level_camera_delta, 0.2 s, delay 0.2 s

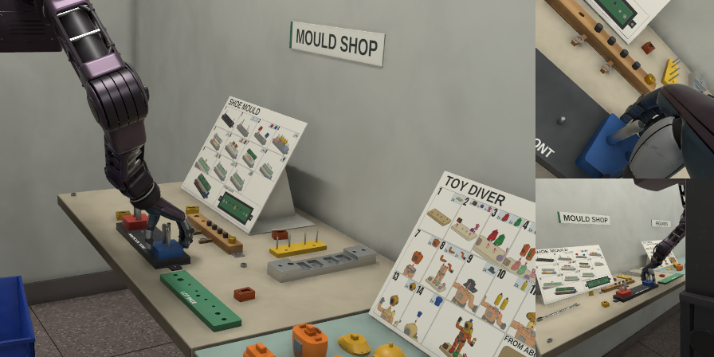R -193 557 1457, 0 100 0, 86 0 51, 59, tips 13 1 105, 17 73 106, 3 73 105, -10 74 102, -23 70 92. Base. Camera 594, 1 27 96, 100 -4 0

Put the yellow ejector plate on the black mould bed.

R500495500500500500503t500501500i500503500m500503500r500503500l500508499 B500500500
